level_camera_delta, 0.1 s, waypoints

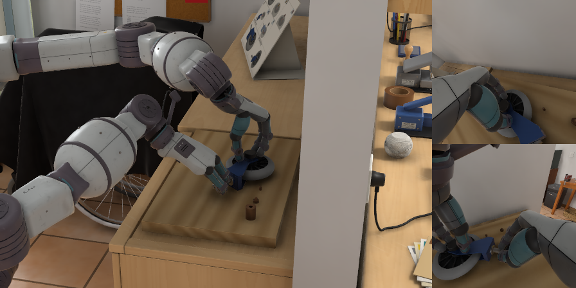R 10 855 1517, 44 82 36, 63 0 -77, 4, tips 22 45 153, 30 67 154, 6 70 154. L 87 827 1615, -1 100 -2, -79 -3 -61, 40, tips 21 -28 153, 30 -88 155, 6 -88 154. Camera 916, 0 45 90, 100 0 0

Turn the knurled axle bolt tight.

R500501500500500501496t500511496i500496498m501495498 L502500501502451500490t501493500i500507500m500507500
